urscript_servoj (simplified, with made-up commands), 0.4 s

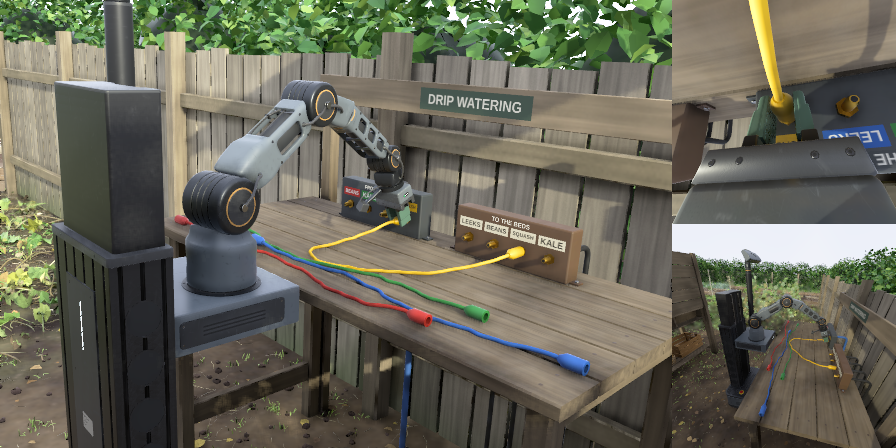R joints -10 48 75 -7 34 15, 688 100 57, 41 0 -91, 0 100 0, 24. Torso joints 451. Base. Camera -594 -1067 484, 65 72 -25, 75 -66 4
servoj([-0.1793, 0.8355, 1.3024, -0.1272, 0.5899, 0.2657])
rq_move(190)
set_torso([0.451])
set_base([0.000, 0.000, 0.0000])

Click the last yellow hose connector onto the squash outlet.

servoj([-0.1814, 0.8266, 1.3184, -0.1371, 0.5744, 0.2756])
rq_move(160)
set_base([0.000, 0.000, 0.0003])
